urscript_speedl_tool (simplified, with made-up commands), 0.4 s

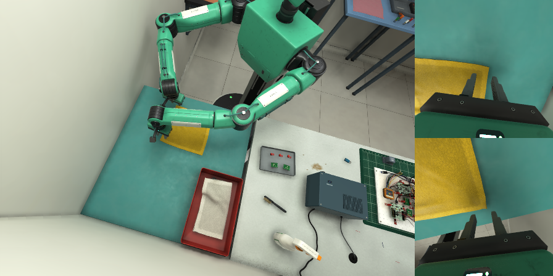R -91 951 593, 8 97 22, -93 -1 37, 36. L -156 954 385, -3 100 -3, -93 -1 37, 36. Base. Camera 1020, 9 93 37, 100 -10 0

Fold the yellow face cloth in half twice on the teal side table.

right: speedl(in_tool([0.008, -0.006, 0.074, 0.01, 0.00, 0.02]), a=5)
right: rq_move(172)
left: speedl(in_tool([-0.003, 0.005, 0.070, 0.01, 0.00, 0.00]), a=5)
left: rq_move(172)
set_base([0.000, 0.000, 0.000])
